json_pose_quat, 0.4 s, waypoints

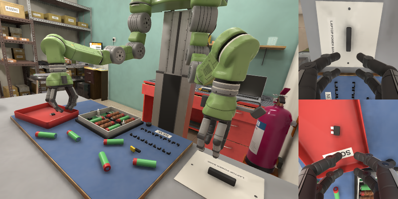R 591 -152 65, 1 18 -98, -100 3 0, 22, tips 19 -19 147, 18 19 147, -18 18 147, -18 -18 147. L 471 424 88, 0 0 -100, 100 -2 0, 31, tips 19 24 147, 18 -24 147, -18 -24 146, -18 24 146. Base. Camera 878 488 314, -78 -55 -28, -59 80 9
{"right": {"position": [0.591, -0.152, 0.065], "rotation": [0.064, -0.694, 0.714, 0.062], "gripper": 0.022, "thumb": [0.019, -0.019, 0.147], "index": [0.018, 0.019, 0.147], "middle": [-0.018, 0.018, 0.147], "ring": [-0.018, -0.018, 0.147]}, "left": {"position": [0.471, 0.424, 0.088], "rotation": [0.000, -0.713, -0.701, 0.002], "gripper": 0.031, "thumb": [0.019, 0.024, 0.147], "index": [0.018, -0.024, 0.147], "middle": [-0.018, -0.024, 0.146], "ring": [-0.018, 0.024, 0.146]}, "base": [0.000, 0.000, 0.000]}

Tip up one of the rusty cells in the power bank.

{"right": {"position": [0.555, -0.131, 0.086], "rotation": [0.134, -0.546, 0.825, 0.060], "gripper": 0.069, "thumb": [0.019, -0.045, 0.147], "index": [0.018, 0.045, 0.147], "middle": [-0.018, 0.045, 0.147], "ring": [-0.018, -0.045, 0.147]}, "left": {"thumb": [0.019, 0.023, 0.146], "middle": [-0.018, -0.023, 0.146], "ring": [-0.018, 0.023, 0.146]}}
